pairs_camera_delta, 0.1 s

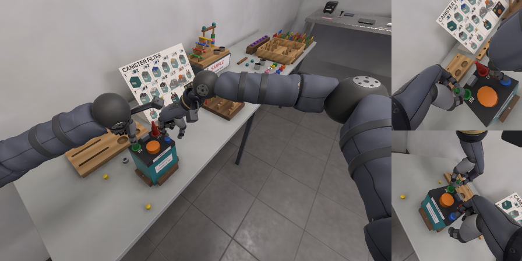R -78 15 584, 0 70 71, -98 -13 13, 17, tips 15 24 124, 15 70 125, 7 43 74, -10 40 66, -22 39 60. L -209 24 562, 0 70 71, 46 64 -62, 10, tips 15 -29 124, 15 -64 126, 6 -44 71, -10 -40 63, -20 -39 57. Base. Head -6 46. Camera 621, 0 -70 -72

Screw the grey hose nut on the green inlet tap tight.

R: position x=+0 y=+0 z=+0 grip=+1 thumb thumb_x=+0 thumb_y=+1 thumb_z=+0 index index_x=+0 index_y=+0 index_z=+0 middle middle_x=+0 middle_y=+0 middle_z=-1 little little_x=+0 little_y=+0 little_z=+0 | L: position x=+0 y=+0 z=+0 rotation rx=+0.0 ry=+12.4 rz=+12.4 grip=-10 thumb thumb_x=+1 thumb_y=-12 thumb_z=-3 index index_x=+2 index_y=+13 index_z=-3 middle middle_x=+0 middle_y=+0 middle_z=-2 ring ring_x=+0 ring_y=+0 ring_z=-2 little little_x=+0 little_y=-1 little_z=-2 | base forward=+0 left=+0 turn_left=+0.0 | head pan=-0.2 tilt=+0.0
